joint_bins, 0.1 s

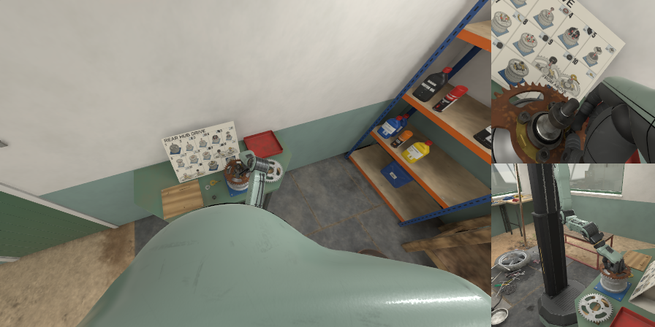R joints 24 5 95 21 -64 -33, 598 -136 140, 8 0 -100, 99 10 8, 0, tips 22 43 128, 24 70 131, 8 52 86, -13 49 76. Torso joints 826. Base. Head -14 58. Camera 97 -17 993, 52 -13 -84, -24 -97 0

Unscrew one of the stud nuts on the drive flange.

132 134 120 142 117 101 0 128 128 128 128 127 128 128 128 127 128 128 127 128 128 128 128 128 128
